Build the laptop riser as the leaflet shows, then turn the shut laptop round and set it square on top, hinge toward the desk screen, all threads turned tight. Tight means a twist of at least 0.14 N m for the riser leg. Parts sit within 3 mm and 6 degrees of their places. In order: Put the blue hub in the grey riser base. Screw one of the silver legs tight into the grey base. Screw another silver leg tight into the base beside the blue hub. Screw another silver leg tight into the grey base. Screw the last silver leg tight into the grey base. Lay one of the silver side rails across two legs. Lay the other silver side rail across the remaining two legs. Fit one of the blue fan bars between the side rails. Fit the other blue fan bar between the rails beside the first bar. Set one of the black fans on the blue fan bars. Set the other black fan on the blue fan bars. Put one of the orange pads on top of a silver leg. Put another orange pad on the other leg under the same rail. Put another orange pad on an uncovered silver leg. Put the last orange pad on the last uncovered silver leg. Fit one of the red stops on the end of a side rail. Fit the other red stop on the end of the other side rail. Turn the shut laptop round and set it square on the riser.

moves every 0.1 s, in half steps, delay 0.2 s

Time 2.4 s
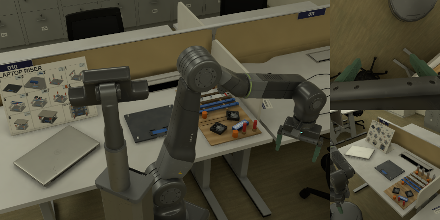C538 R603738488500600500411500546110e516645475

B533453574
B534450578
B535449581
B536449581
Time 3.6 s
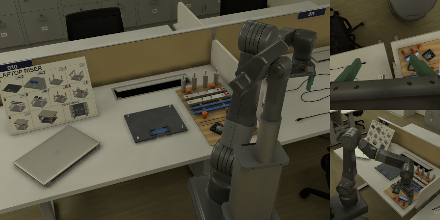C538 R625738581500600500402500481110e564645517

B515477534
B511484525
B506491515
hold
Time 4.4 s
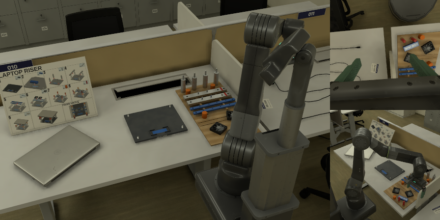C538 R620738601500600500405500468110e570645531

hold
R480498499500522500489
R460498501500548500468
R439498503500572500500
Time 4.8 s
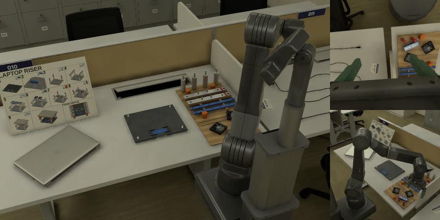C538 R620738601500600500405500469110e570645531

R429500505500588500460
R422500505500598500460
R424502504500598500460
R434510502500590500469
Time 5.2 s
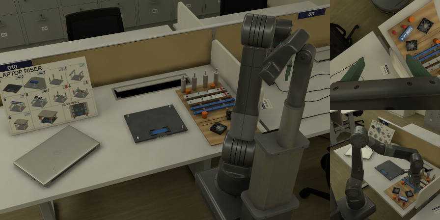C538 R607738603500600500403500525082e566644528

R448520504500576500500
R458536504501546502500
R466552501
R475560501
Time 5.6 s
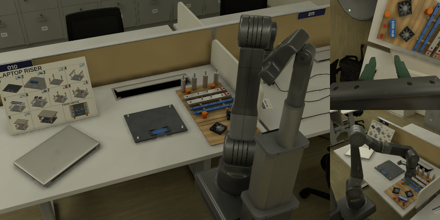C538 R594741604500600500435501576041e563644526

R483562500
R485564500
R485566500502500499500
R485564500
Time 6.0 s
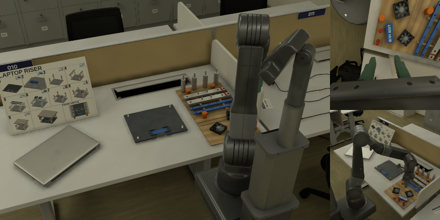C538 R589755604500600500437500578041e563645531

R487564499
R487564499500500500500
R485564500
R485564500
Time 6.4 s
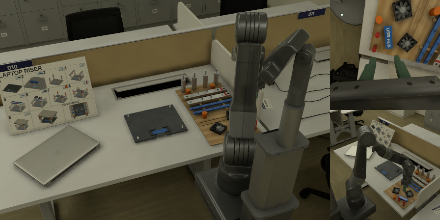C538 R586769604500600500437500578041e563647539

R487564501
R487564501
R485562500
R487558499
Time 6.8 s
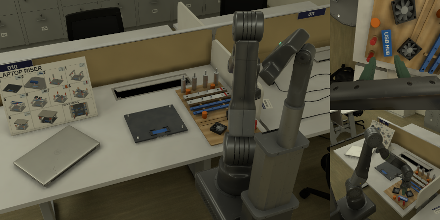C538 R583783604500600500437500578041e563651550

R489548500
R493526499
R497508497
hold
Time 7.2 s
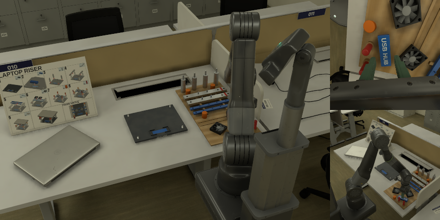C538 R581795605500600500437500578041e562656561

hold
hold
hold
R499496498
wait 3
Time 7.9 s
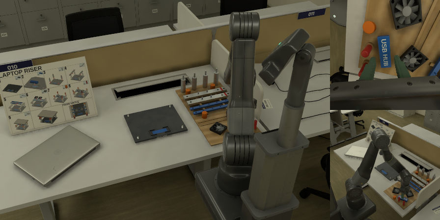C538 R581795604500600500437500578041e562656561

R499520498
R499542498
R499548498
R499540498
R499524498
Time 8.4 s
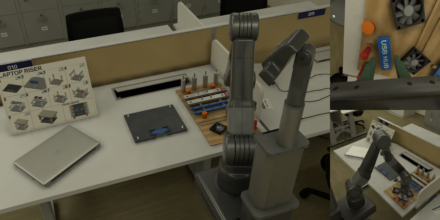C538 R581798604500600500437500578041e562659565

R500510500
hold
hold
R499498498500500500480
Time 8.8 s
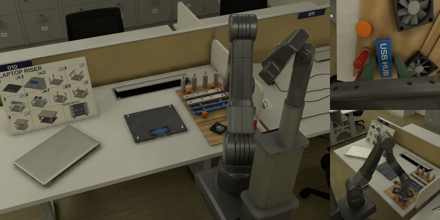C538 R581805605500600500437500578041e563662571

hold
R499500498
hold
hold
hold
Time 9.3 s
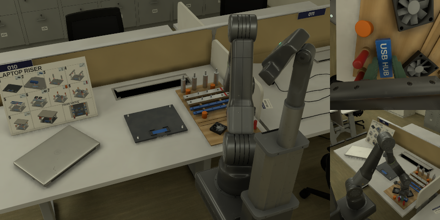C538 R581805605500600500437500578029e563663571

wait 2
R492476497500504500500
R479454496500506500500
R441458493500508500500
R404478491500510500500
R380492492500512500500
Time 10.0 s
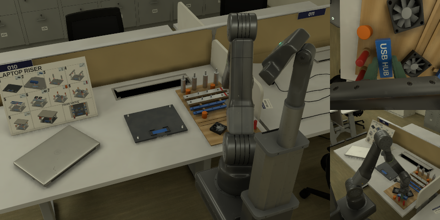C538 R577800604500600500439500580029e561659566

R376496491501512502500
R378498490501512502500
R378500490501512502500
R378500490501512502500
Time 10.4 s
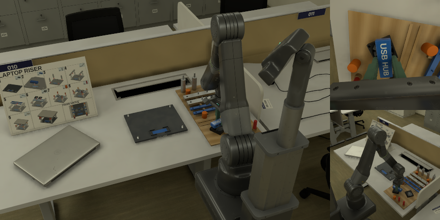C538 R552798603500600500447500585029e548657561

R376500491501512502500
R377498493501512502500
R379498492498512501500
R379500492498512501500
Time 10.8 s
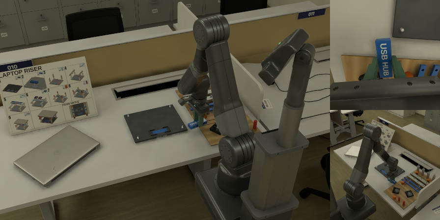C538 R526798601501600500455500589029e533658557

R378500490501512502500
R380498492501512502500
R389500492501512502500
R421512495501508502500
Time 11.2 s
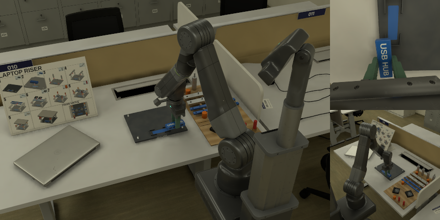C538 R500798599501600500463500593029e520661554

R455522496501504502500
R482516498
hold
hold
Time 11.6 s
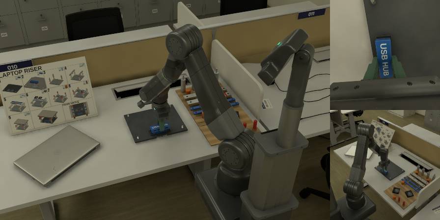C538 R485801598500600500468500595029e510665553

hold
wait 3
R504498500
hold
hold
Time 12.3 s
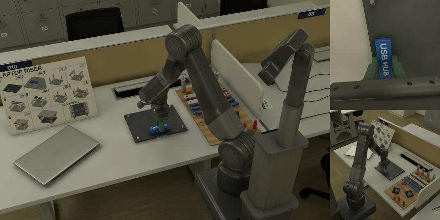C538 R485801598500600500468500595029e509666553

hold
R501504497
R501508497
R502512499
R502510499
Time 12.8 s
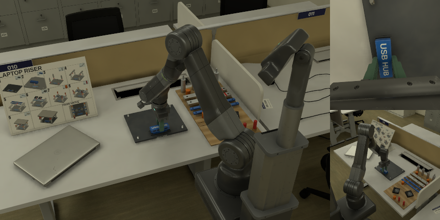C538 R485802598500600500468500595029e509666553

R502506499
hold
hold
R502504499
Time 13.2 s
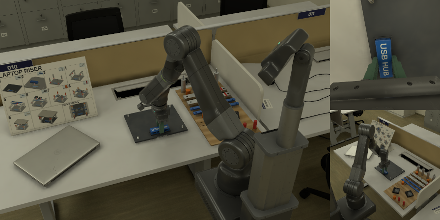C538 R485804598500600500468500595029e508667554

R501510497
R501514497500500500500
R502518499
R502522499
R502526499
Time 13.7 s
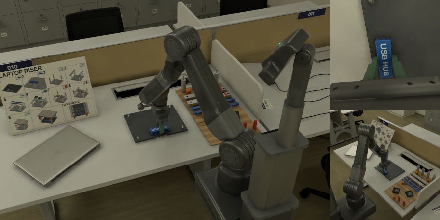C538 R485804598500600500467500595029e508667555

hold
R501528497
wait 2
R501516497
R501506497
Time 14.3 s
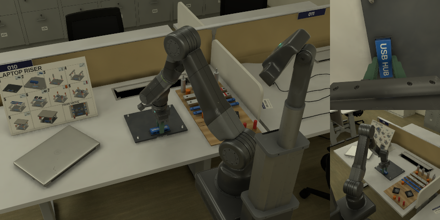C538 R485804598500600500467500595029e508668555

R501500497
R501496497
R501494497
hold
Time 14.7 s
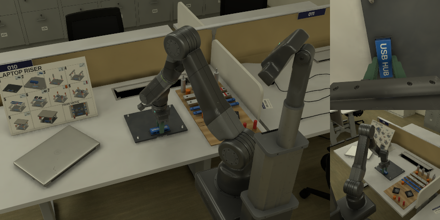C538 R485804598500600500467500595029e508667554

hold
R501494497500500500512
hold
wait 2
R502498499
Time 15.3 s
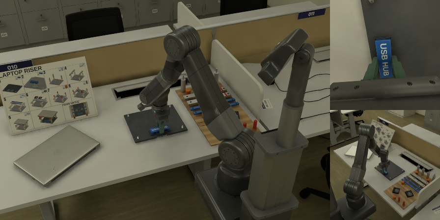C538 R485804598500600500467500595029e508667554

hold
hold
R502500499
hold
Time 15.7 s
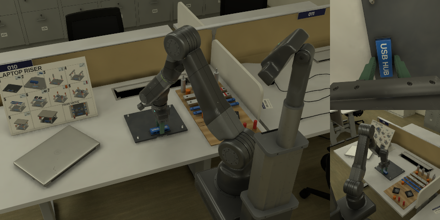C538 R485804598500600500467500595041e508667554

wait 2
R503468501500488500500
R506436509500472500500
R517420536500442500500
R530420570500416500500
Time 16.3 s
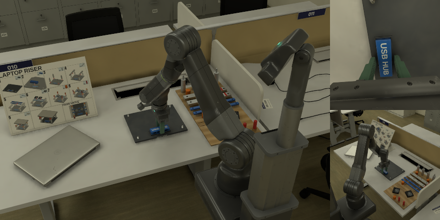C538 R485802598500600500464500593041e510666553

R538426597500402500500
R541434609500398500500
R543452614500398500500
R547468619500398500500
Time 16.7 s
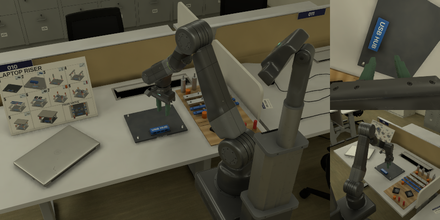C538 R490785612500600500421500561041e519661553

R549484623502398499500
R550494625502398499500
R547498623502398499500
R547500623502400499500
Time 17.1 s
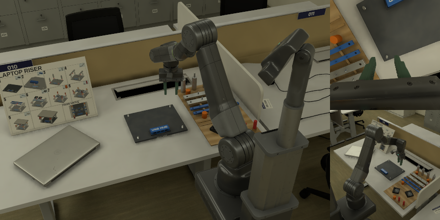C538 R499777638499600500401499490041e524666566

R547500623502400499500
R547500617502404499500
R537498593502424499500
R525498563502448499500
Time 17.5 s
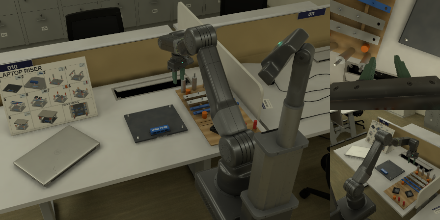C538 R509777665500600500434500425041e527679583

R512498530502472499500
R503498507
hold
R499498498501500502500
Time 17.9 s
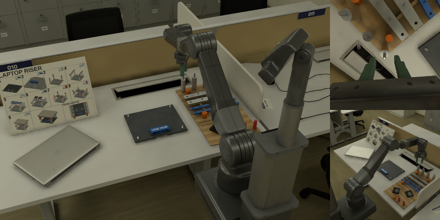C538 R515778680500600500470500405041e529690592

hold
R502498499500500500500
hold
R499502498
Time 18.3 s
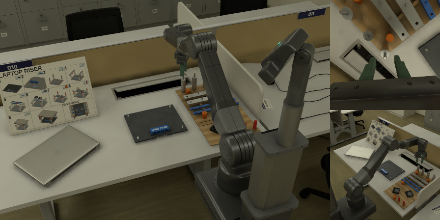C538 R515778680500600500471500404041e529690592

R499522498
R499544498
R501564497
R501572497
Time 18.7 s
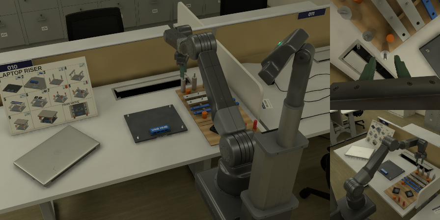C538 R515781680500600500471500404041e529691593

R501562497
R501544497500500500476
R499524498
R499510498
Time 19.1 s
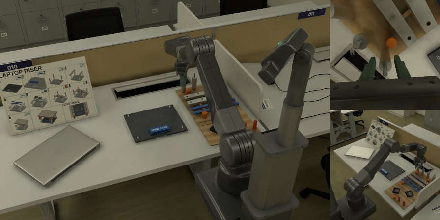C538 R515795680500600500471500404041e528697596

hold
hold
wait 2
R499472496500488500500
R490446491500470500500
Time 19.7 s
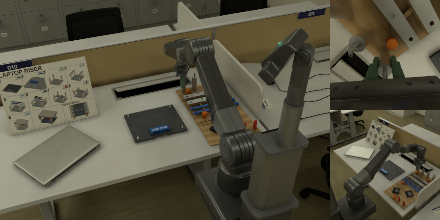C538 R515797680500600500471500404025e527698597

R461436468501440502500
R428446445500412500500
R405460430502400499500
R396472423500398500500
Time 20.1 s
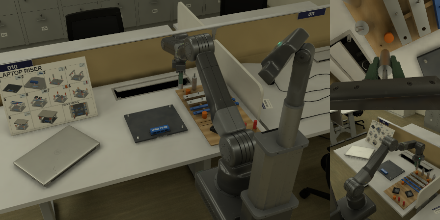C538 R509787676500600500503500400025e526693593

R395482419500398500500
R395488419500398500500
R395494419500396500500
R395498419498396501500
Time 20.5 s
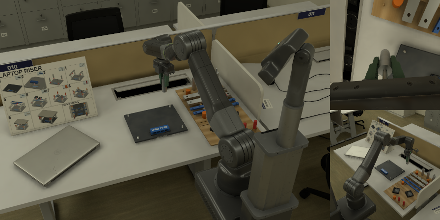C538 R487782659500600501571500430025e517684582

R395498419498398501500
R395498419500398500500
R395498421500400500500
R404500426498406501500
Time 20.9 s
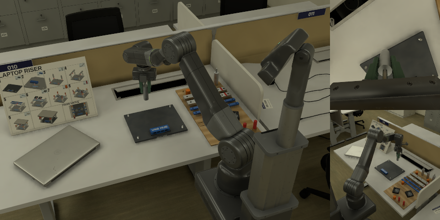C538 R464782642501600500600499499025e506681571

R431510446499430503500
R460518469499458503500
R484512487501482502500
R498502494500494500500
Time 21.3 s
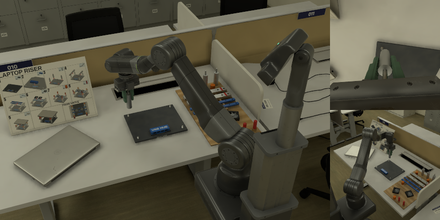C538 R446784628500600500583500556025e497682563

hold
hold
R503522501
R503542501
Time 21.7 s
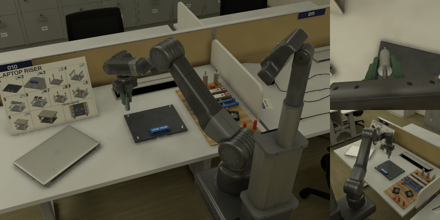C538 R445785627500600500580500560025e495683563

R504542500
R504524499
R504518499
R502516499
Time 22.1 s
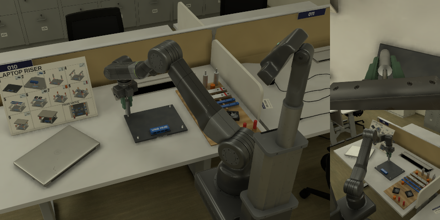C538 R445792628501600500580500560025e493686564

R502508499
hold
hold
R502500499500548500500
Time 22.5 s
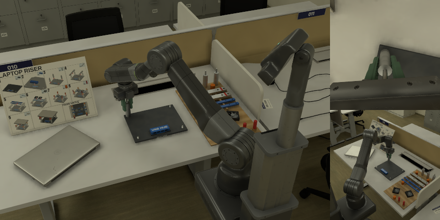C538 R445795628500600500580500560025e493687565

R502502499500594500500
R502502499500612500500
R502502499500612500500
R502502499500614500500
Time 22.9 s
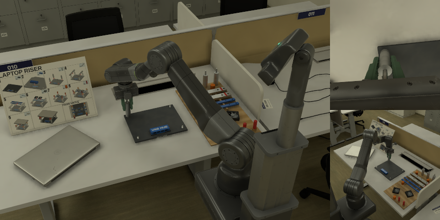C538 R445795628500600500598500521025e493687565

R502502499500614500500
R500502500500614500500
R500502500500614500500
R500502500500614500500
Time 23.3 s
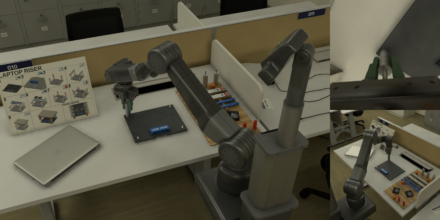C538 R445795628500600500581500442025e493687565

R500502500500614500500
R500502500500614500500
R500502500500614500500
R500502500500614500500
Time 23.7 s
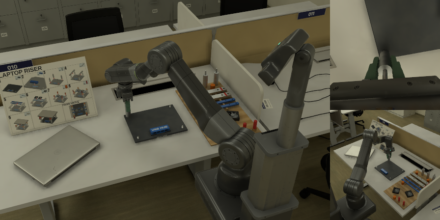C538 R445795628500600500511500401025e493687565

R500502500500614500500
R500502500500614500500
R500502500500614500500
R500502500500614500500
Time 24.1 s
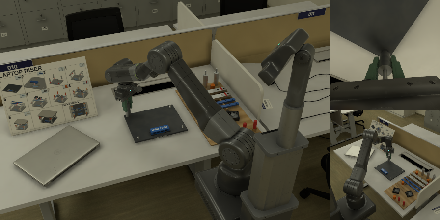C538 R445795627500600500434500425025e493687565

R500502500500614500500
R501502502500614500500
R501502502500614500500
R501502502500614500500
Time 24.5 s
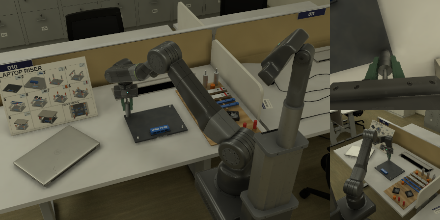C538 R445795627500600500400500499025e493687565

R501502502500614500500
R501502502500614500500
R501502502500614500500
R503502501500614500500
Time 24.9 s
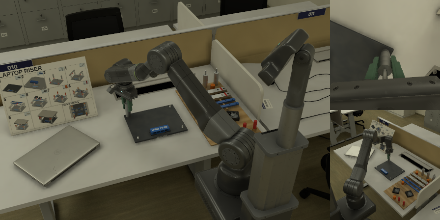C538 R445795627500600500432500573025e492687565

R503502501500614500500
R502502499500614500500
R502502499500606500510
R502502499500564500509
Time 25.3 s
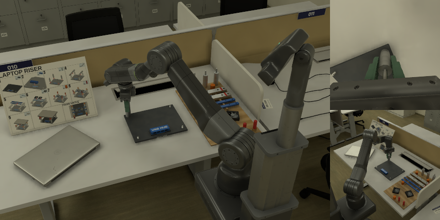C538 R445795628500600500499500600025e492688565

R502502499500512500500
R502502499500456500500
R502500499501412502500
R502496499501392502500
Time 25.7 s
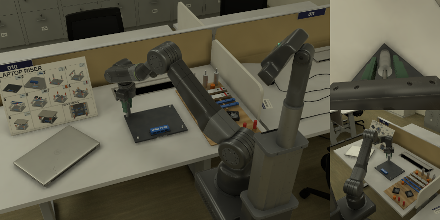C538 R445796628500600500540500592034e492688565

R502496499500388500500
R502498499500388500500
R502498499500388500500
R504498499500390500500
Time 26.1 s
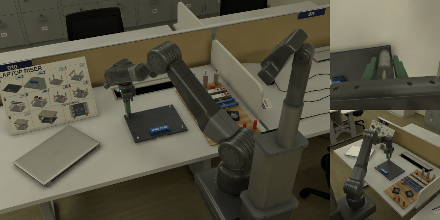C538 R445796628500600500463500593034e492688565

R502498499500390500500
R502498499500388500500
R502498499500388500500
R504498499500388500500
